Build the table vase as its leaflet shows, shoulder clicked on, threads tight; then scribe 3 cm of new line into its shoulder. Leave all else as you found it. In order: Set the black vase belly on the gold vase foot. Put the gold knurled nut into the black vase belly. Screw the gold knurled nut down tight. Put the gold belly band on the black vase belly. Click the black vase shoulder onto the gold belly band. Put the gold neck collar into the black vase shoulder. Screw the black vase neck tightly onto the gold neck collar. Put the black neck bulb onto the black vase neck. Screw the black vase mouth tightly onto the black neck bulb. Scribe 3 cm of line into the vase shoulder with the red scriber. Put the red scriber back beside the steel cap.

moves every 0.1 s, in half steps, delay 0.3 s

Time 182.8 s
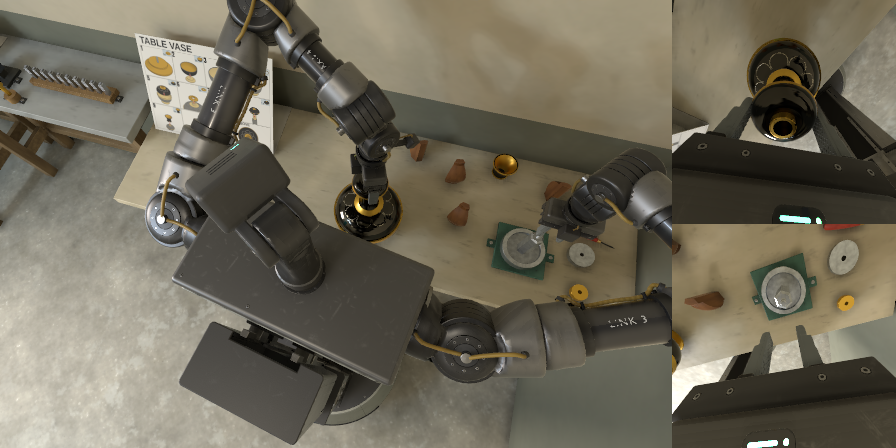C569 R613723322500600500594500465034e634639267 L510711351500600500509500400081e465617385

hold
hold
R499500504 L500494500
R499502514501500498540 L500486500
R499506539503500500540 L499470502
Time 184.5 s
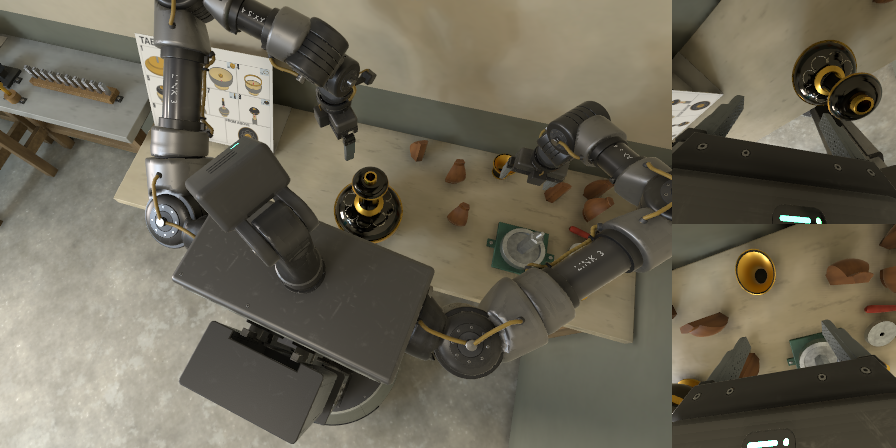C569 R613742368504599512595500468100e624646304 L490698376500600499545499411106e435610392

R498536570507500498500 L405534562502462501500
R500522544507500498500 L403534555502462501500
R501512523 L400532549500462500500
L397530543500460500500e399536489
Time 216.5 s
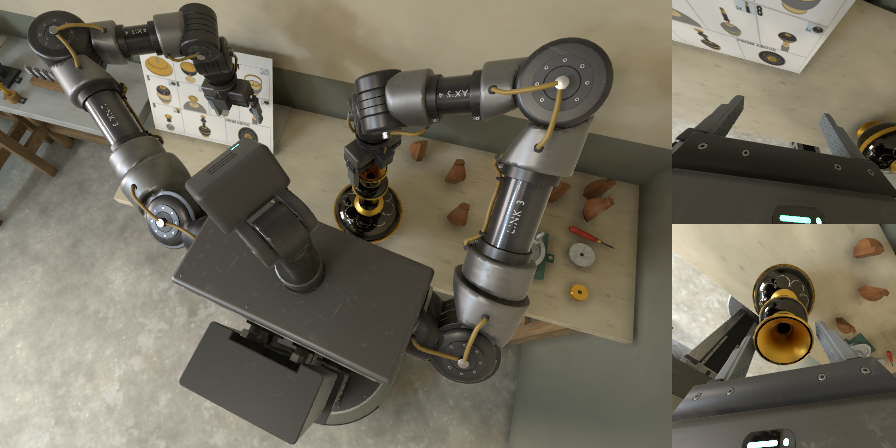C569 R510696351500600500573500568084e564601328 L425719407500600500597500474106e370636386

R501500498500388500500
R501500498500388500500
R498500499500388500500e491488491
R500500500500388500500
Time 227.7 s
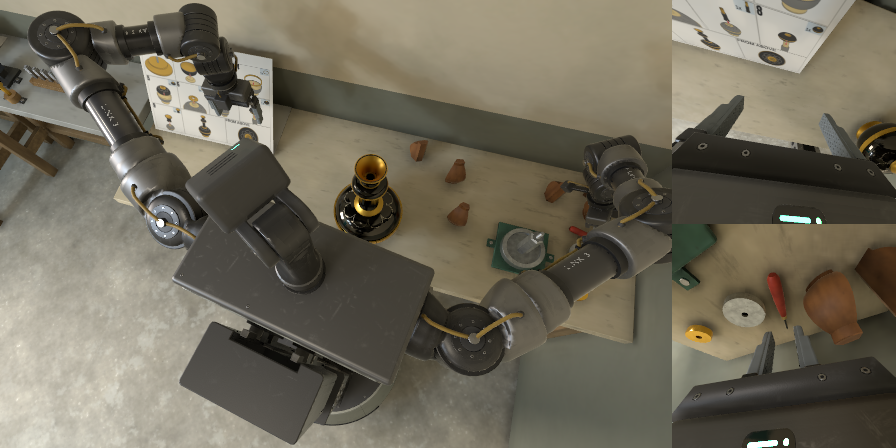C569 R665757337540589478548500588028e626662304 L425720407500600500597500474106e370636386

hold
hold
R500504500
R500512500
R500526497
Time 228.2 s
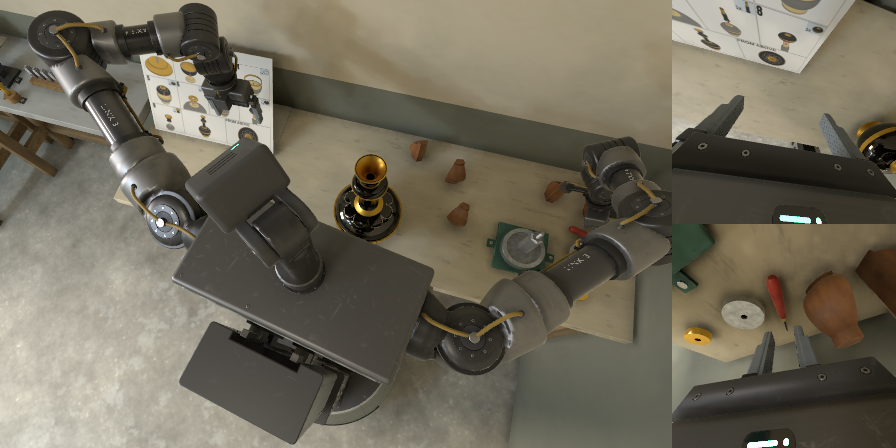C569 R665758337540589478548500588028e626663304 L425719407500600500597500474106e370636386

R500540497498502499500
R500548497
R500550500
R500542500e494540501
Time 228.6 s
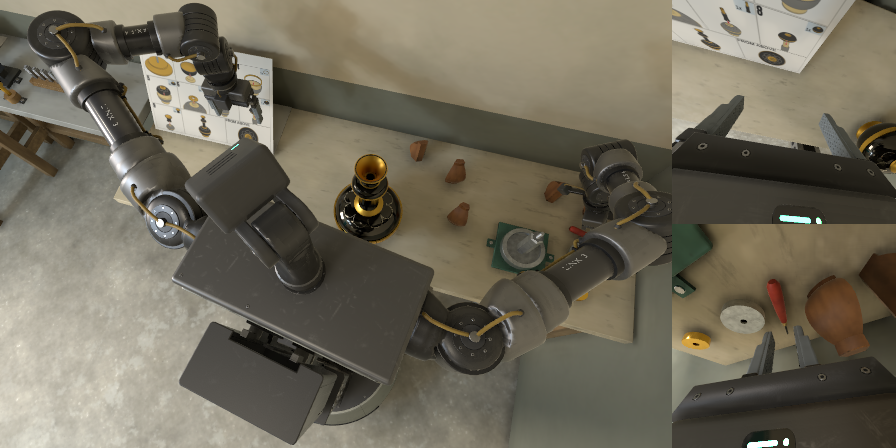C569 R665761337540589478548500588028e625664304 L425719407500600500597500474106e370636386

R500532500
R501520498
R500512500
hold
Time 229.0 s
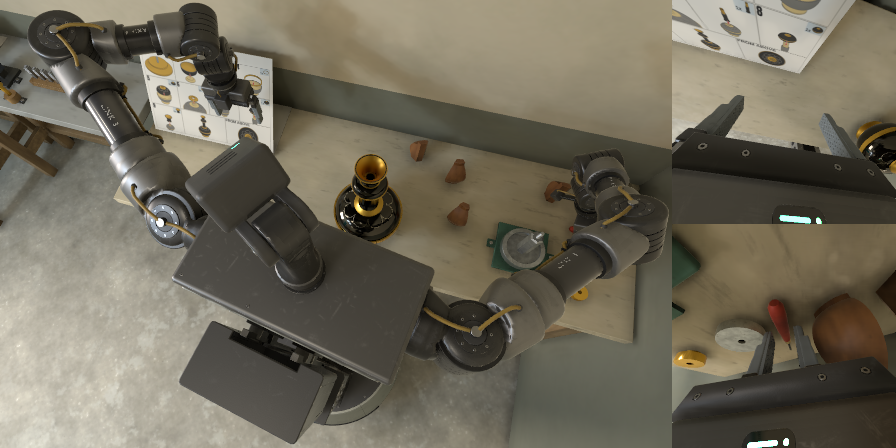C569 R665771337541589477549500587028e623674306 L425719407500600500597500474106e370636386

hold
R500500500500500500472
hold
hold
hold
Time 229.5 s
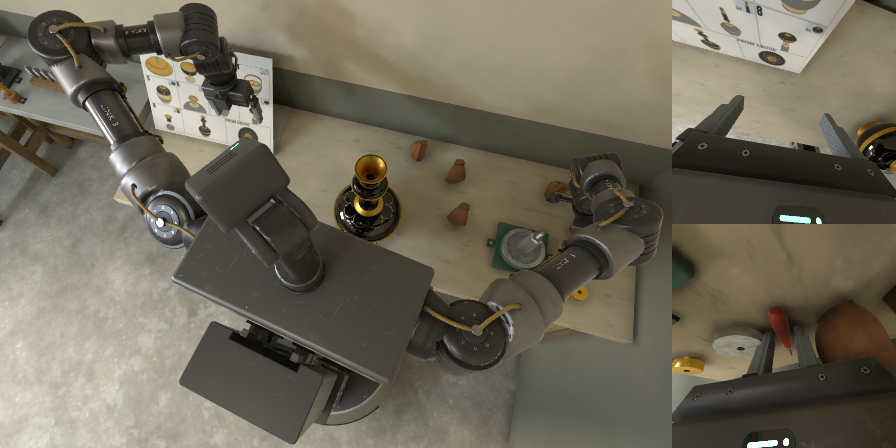C569 R665773337541589477549500587028e623675307 L425719407500600500597500474106e370636386

hold
hold
R498496499
R498488499
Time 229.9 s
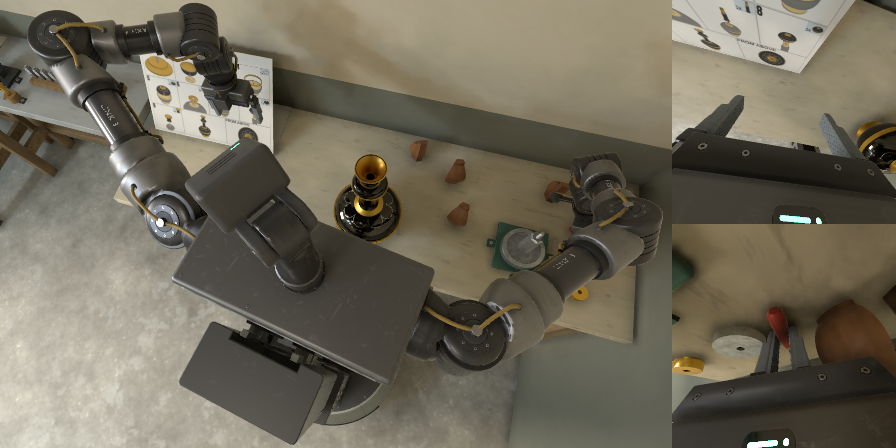C569 R665773337541589477549500587015e623675307 L425719407500600500597500474106e370636386

R500470500
R500454500
R500436500
R497428500500498503500
R488428503502488504500
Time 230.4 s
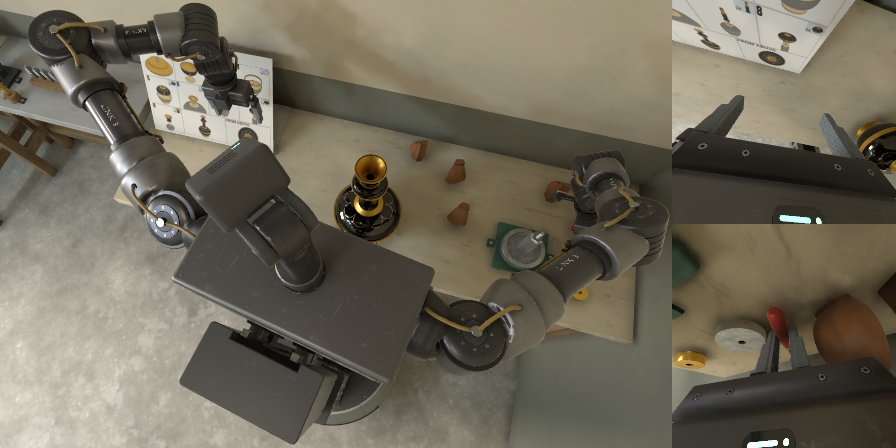C569 R665768337541589477549500587015e624671305 L425719407500600500597500474106e370636386

R475438507501474506500
R457454511503456510500
R441468516504440515500
R427478519503428520500e521466441
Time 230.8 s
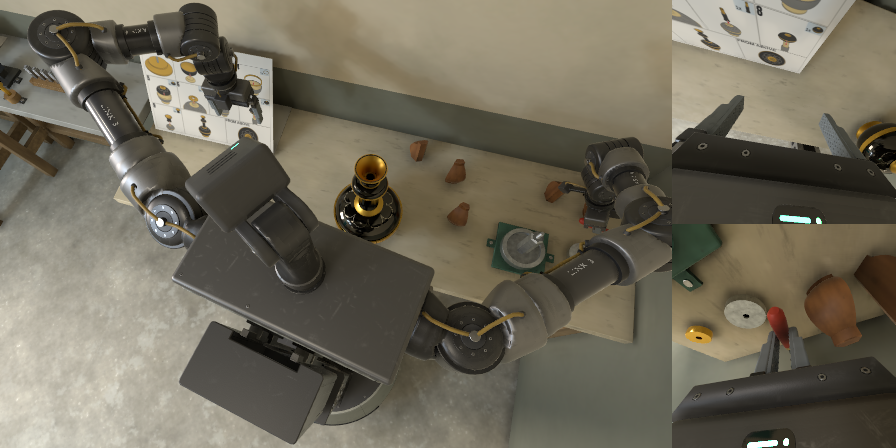C569 R662754338541590482540500591015e628661299 L425719407500600500597500474106e370636386

R423484521502422521500
R419486520498420523500
R417486519495420521500
R415486518492420521500
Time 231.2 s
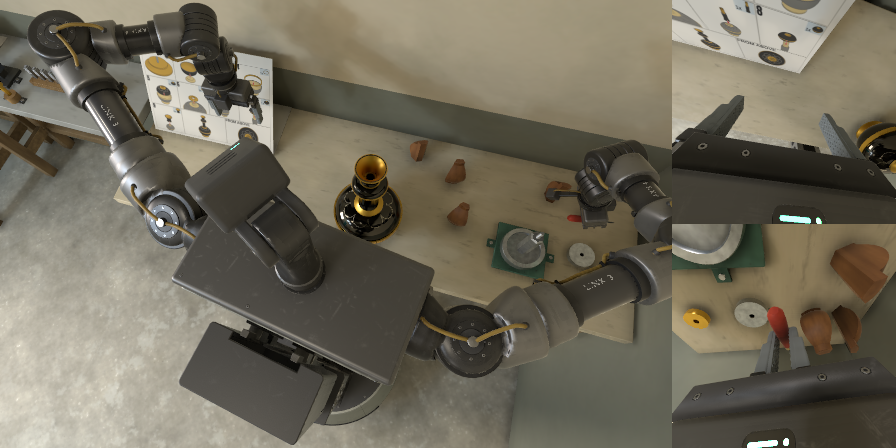C569 R651749341535594499501500600015e632656290 L425719407500600500597500474106e370636386

R416486513490420520500
R416484513487420518500e493480517
R417484512485420514500e488476531
R419484513483420513500e483478544
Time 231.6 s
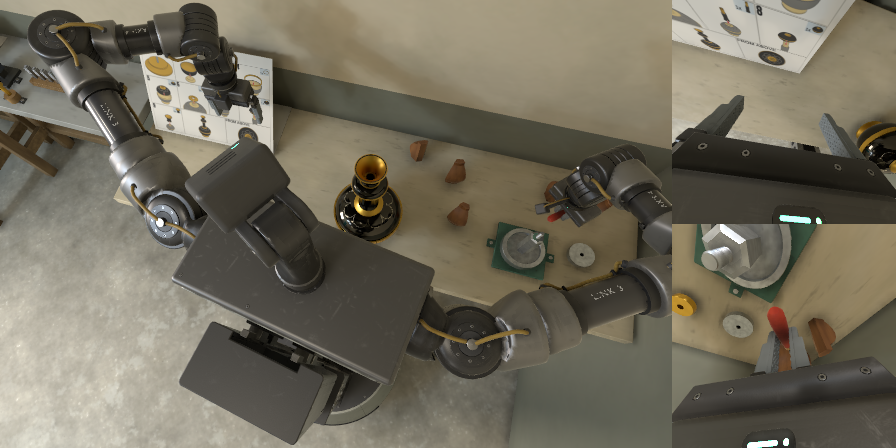C569 R634746344518598511447501585015e633652284 L425719407500600500597500474106e370636386

R420484508483420510500e480480547
R423482511485420507500e476478554
R424484509490422503500e472474552
R423484511492422501500e473476550
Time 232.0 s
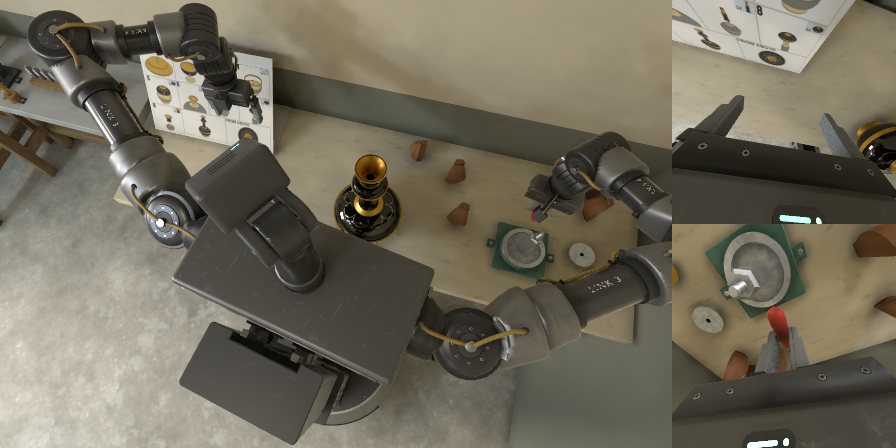C569 R617742347503600506409501542015e631648289 L425719407500600500597500474106e370636386

R425484512494422501500e473480547
R425484512497420500500e470480548
R425484512498420499500e469480546
R425482512498420499500e466478547
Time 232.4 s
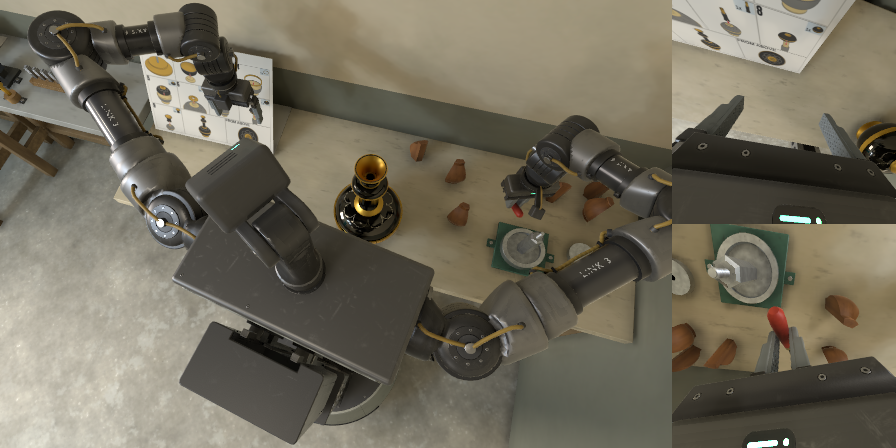C569 R601739349500600499401500486015e626643299 L425719407500600500597500474106e370636386

R425482512498422499500e459476549
R426484513498422499500e457476548
R423484513498420499500e453476550
R423484513498420499500e453478547
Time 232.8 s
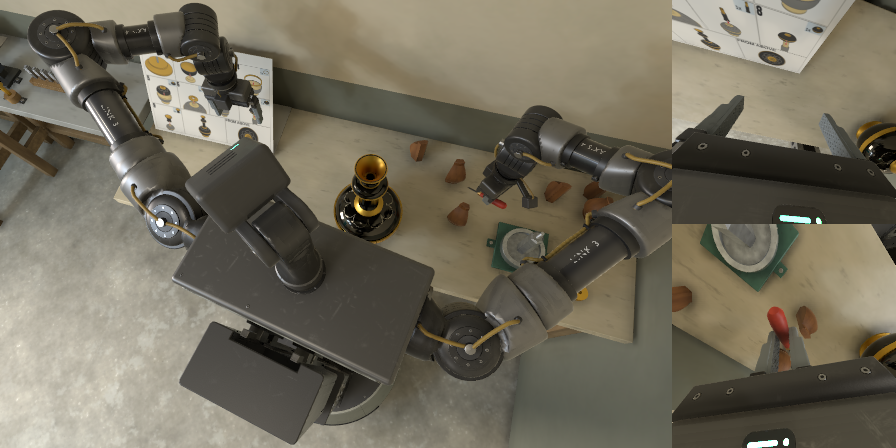C569 R586736351502600498425501434015e619639309 L425719407500600500597500474106e370636386

R426482513498424499500e450478545
R429486510498430499500e449480542
R432490508500442500500
R440496504500460500500
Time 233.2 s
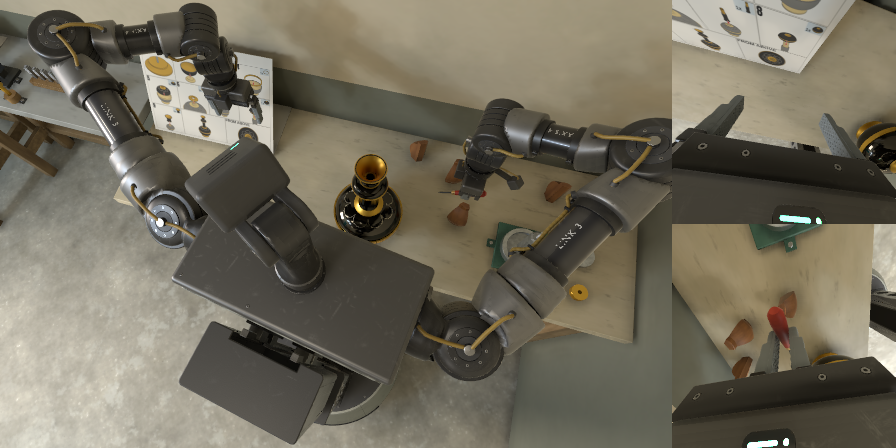C569 R570732354504600499472500404015e610634319 L425719407500600500597500474106e370636386

R447500501500478500500
R460504498
R468504496500498500500
R481502499
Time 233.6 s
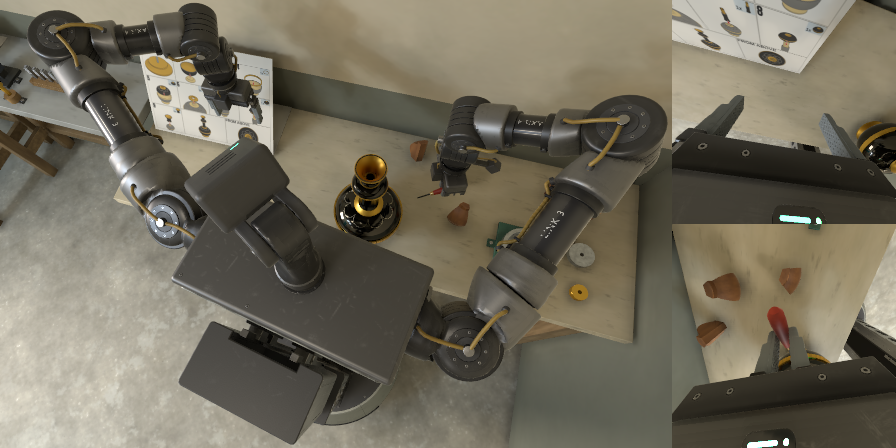C569 R557731356505600501508500400015e600631327 L425719407500600500597500474106e370636386

R488502499
hold
hold
hold
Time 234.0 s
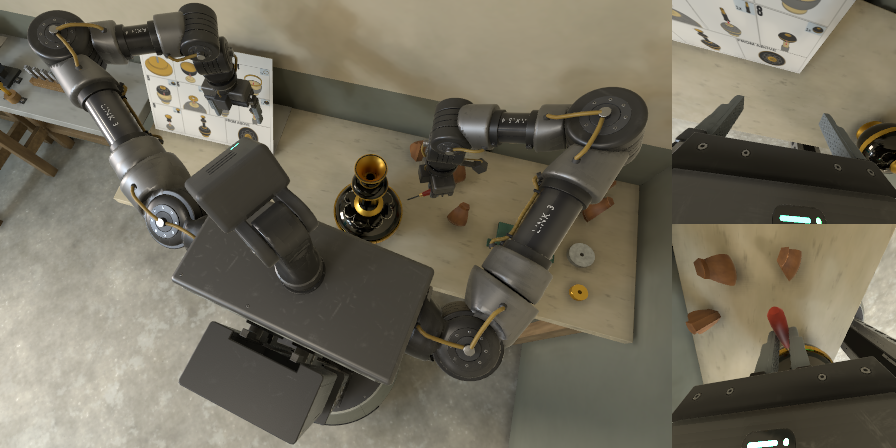C569 R551731355505600501510500401015e595632332 L425719407500600500597500474106e370636386

R498500499
R494504498
R490508497
R485510497
R485510497500498500500
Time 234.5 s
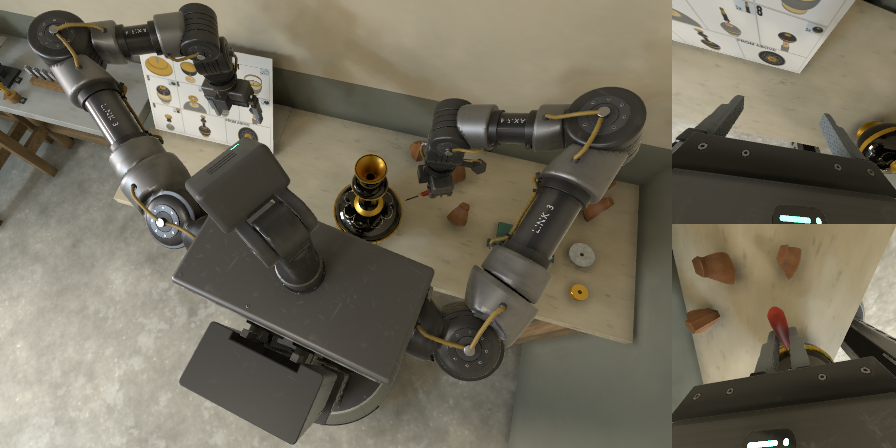C569 R550732355505600501510500401015e595632332 L425719407500600500597500474106e370636386

R487510498
R491508499
R494504498
R496502499
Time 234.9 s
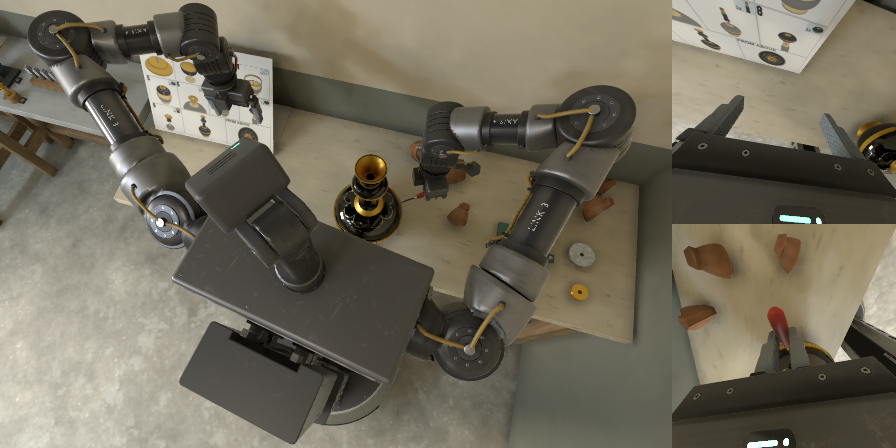C569 R547734354505600501511500401015e593633334 L425719407500600500597500474106e370636386

R497502500
R498502503500498500500
R498502506500496500500
R496502512502492501500
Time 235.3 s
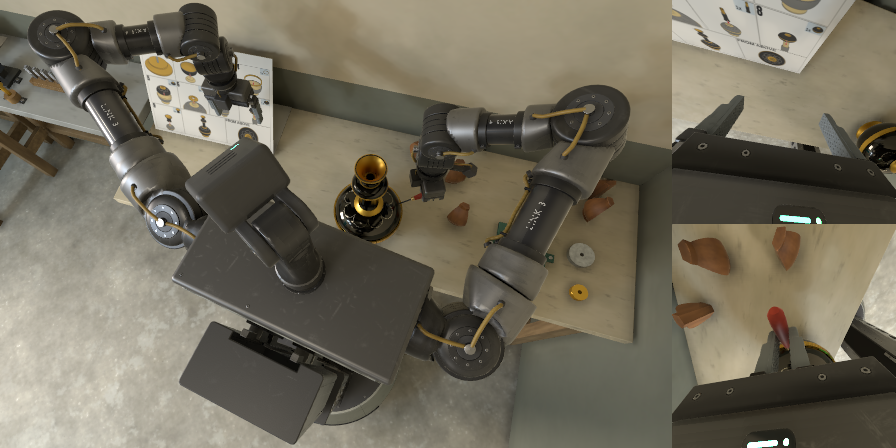C569 R546735354505600501511500401015e592634335 L425719407500600500597500474106e370636386

R494502518502486501500
R493500520500484500500
R493500520500484500500
R493500520502484501500
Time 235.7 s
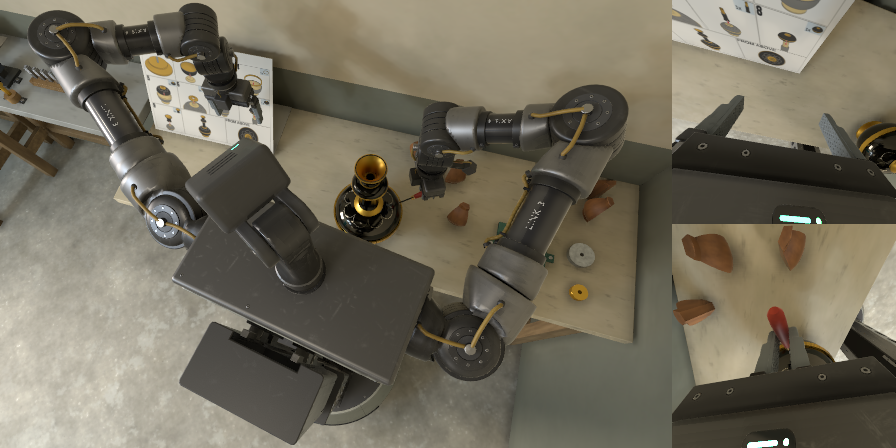C569 R546735356505600501516500401015e591634335 L425719407500600500597500474106e370636386

R492500521500484503500
R490500520500484503500
R490502520502484501500
R489502519502484501500
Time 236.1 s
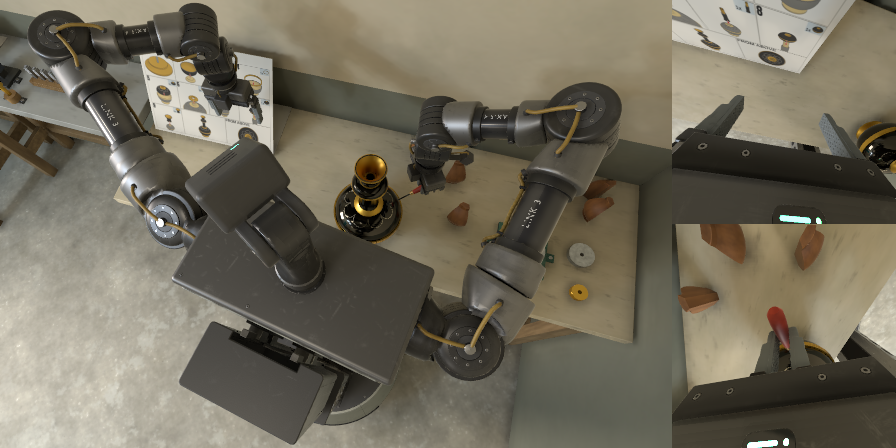C569 R545735360505600501527500404015e589634336 L425719407500600500597500474106e370636386

R487500521502486501500
R487500521502486501500
R487500521502486501500
R486500519502484501500
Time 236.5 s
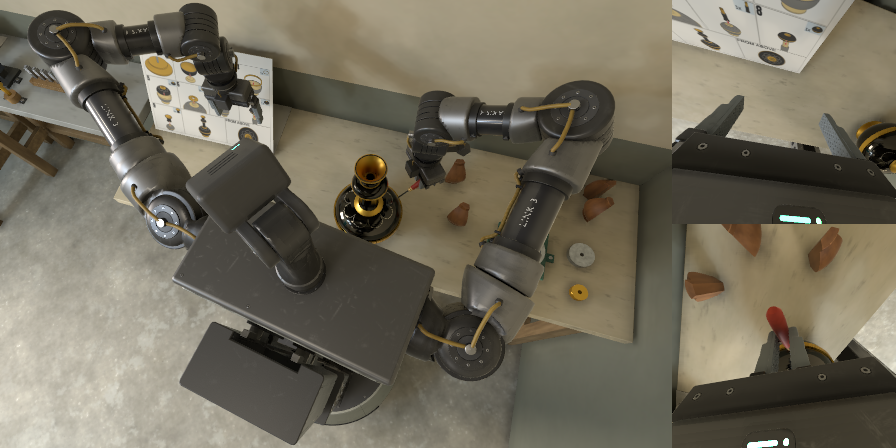C569 R544735364505600502538500408015e587635338 L425719407500600500597500474106e370636386

R486500519502484501500
R487500518499484502500
R488502516499486502500
R491502513502488501500
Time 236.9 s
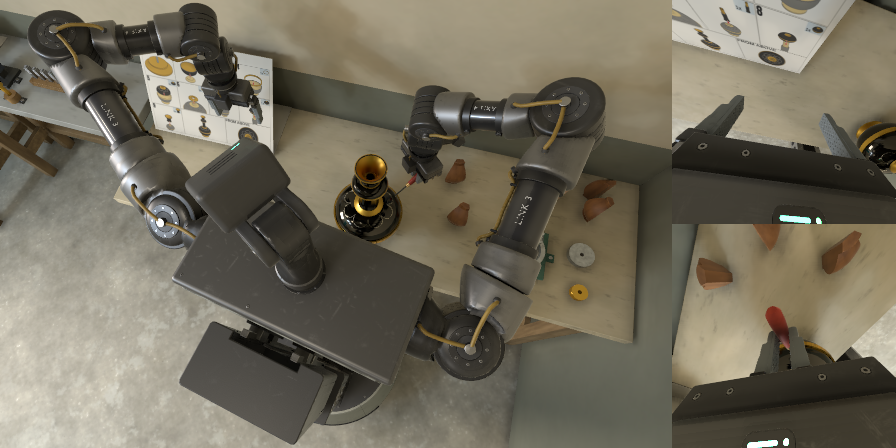C569 R542735368505600503548500413015e585635339 L425719407500600500597500474106e370636386

R492500507502492501500
R495498504
R499498502
R504494505
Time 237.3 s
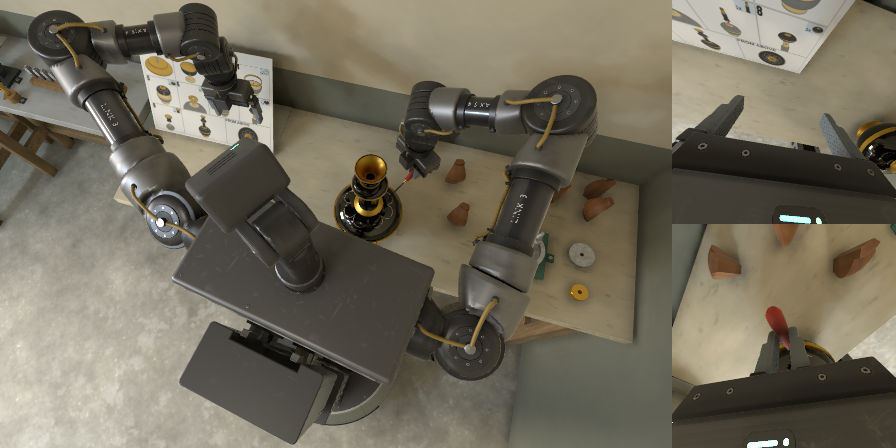C569 R540735371504600503557500418015e582635340 L425719407500600500597500474106e370636386

R508490506
R512484507
R514482508e501478491
R510484507e499482494
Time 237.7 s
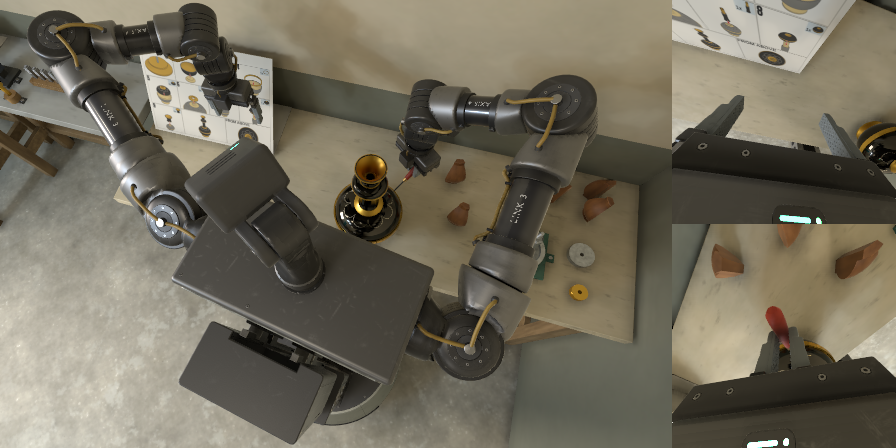C569 R540734372504600503557500418015e582635340 L425719407500600500597500474106e370636386

R506490505
R503494502
hold
hold
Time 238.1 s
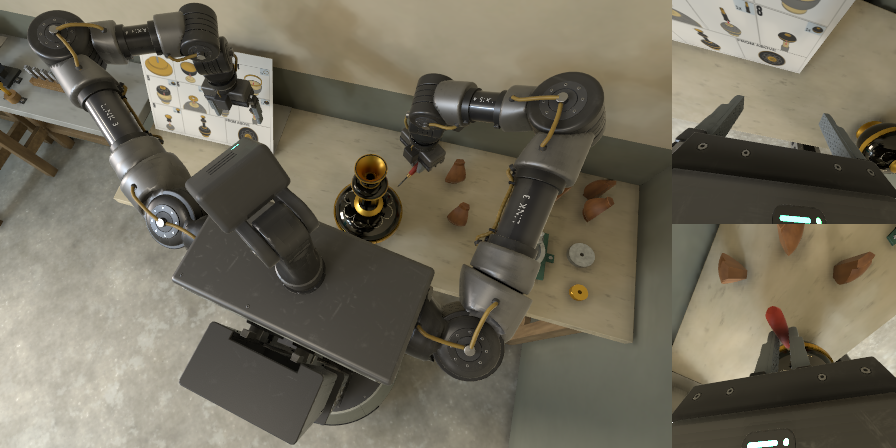C569 R542731373504600503557500418015e583631339 L425719407500600500597500474106e370636386

hold
R504498501
R511496505
R524492515
R538488523500504500500
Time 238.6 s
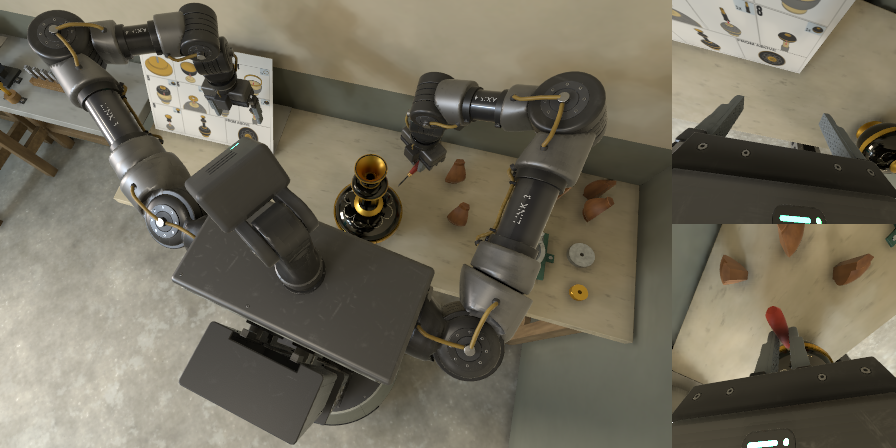C569 R543731373504600503557500418015e583631339 L425719407500600500597500474106e370636386

R551490518500518500500
R561494508500536500500
R568500492499556502500
R571506480499570502500
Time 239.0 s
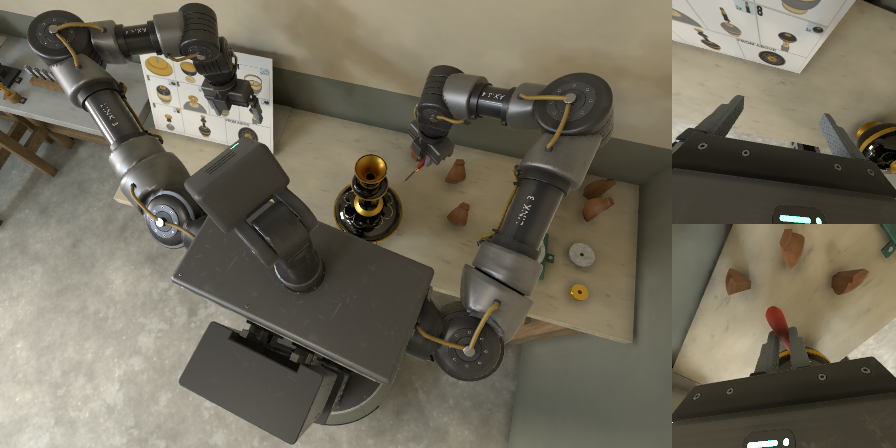C569 R548729377504600503555500417015e585630338 L425719407500600500597500474106e370636386

R572508473499578502500
R573508471500580500500
R573508471500580500500
R572510473502580501500
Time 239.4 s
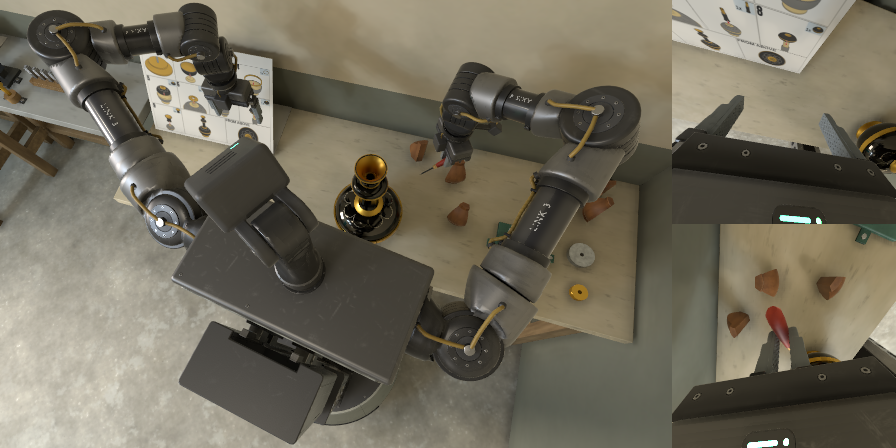C569 R564729374503600500509500400015e597633331 L425719407500600500597500474106e370636386

R572510473502580501500
R572510473500580503500e547514455
R572508473499580502500
R572508473500582500500
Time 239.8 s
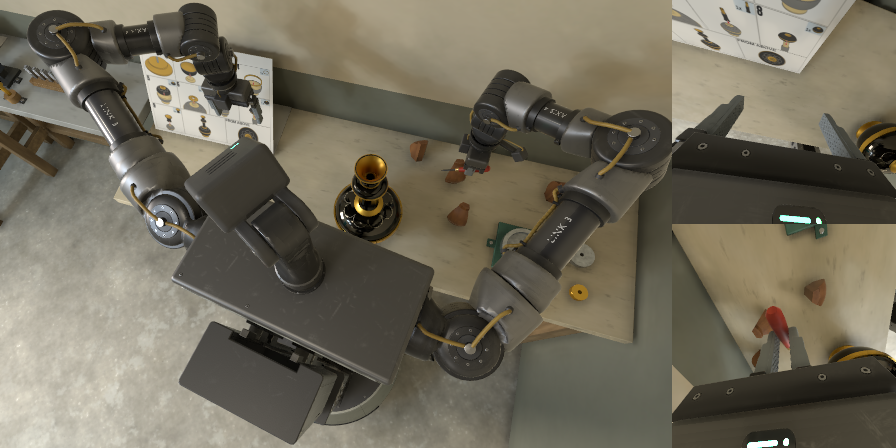C569 R577731369503600499459500409015e606636325 L425719407500600500597500474106e370636386

R572508473503580500500
R573508474503580500500
R573508474504580501500
R572510473504580501500
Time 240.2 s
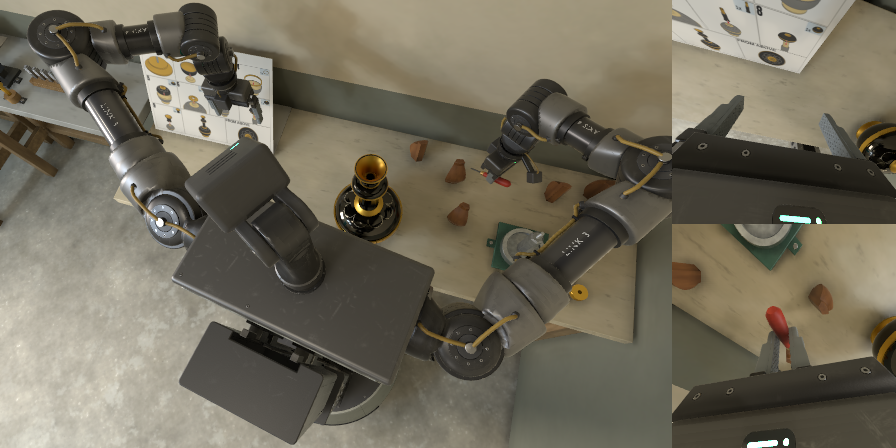C569 R594733363501600499412500452015e618641313 L425719407500600500597500474106e370636386

R573510474510582500500
R574508477514580498500e533514438
R575508478516580495500
R576508477515580493500
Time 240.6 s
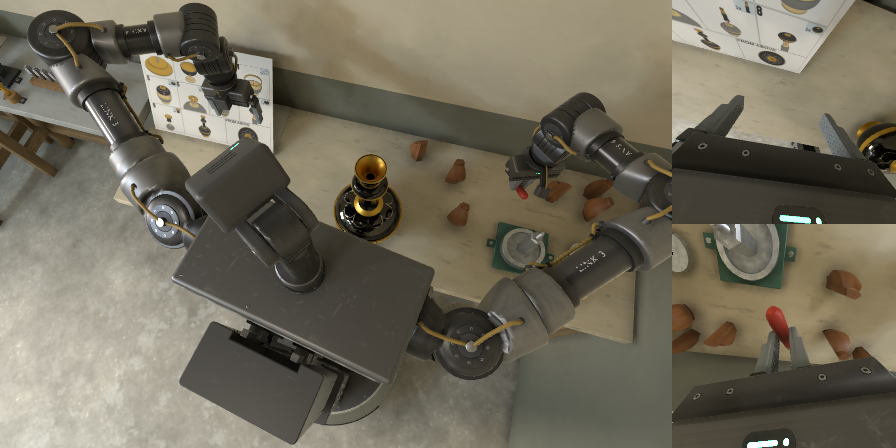C569 R607735358500600501400500500015e624644304 L425719407500600500597500474106e370636386

R576508477514582491500
R578510475514580488500
R576510474512580487500
R578512471509580484500
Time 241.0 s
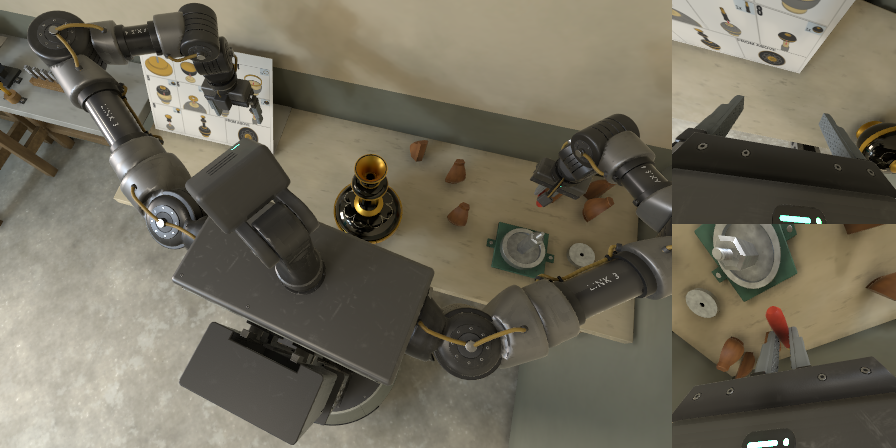C569 R623737354507599511417500556015e630648292 L425719407500600500597500474106e370636386

R578512471507580483500e500508503
R580516469506582482500e497508515
R577520469501582481500e490506530
R575528468499580482500e484504545
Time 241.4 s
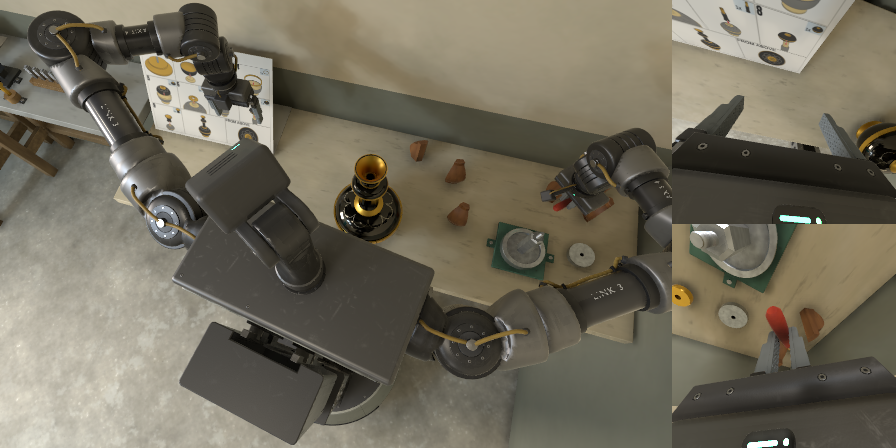C569 R639739348523597510460500592015e633651286 L425719407500600500597500474106e370636386

R571534467497576483500
R568540468496574482500
R552548473495558486500
R532552484496538492500
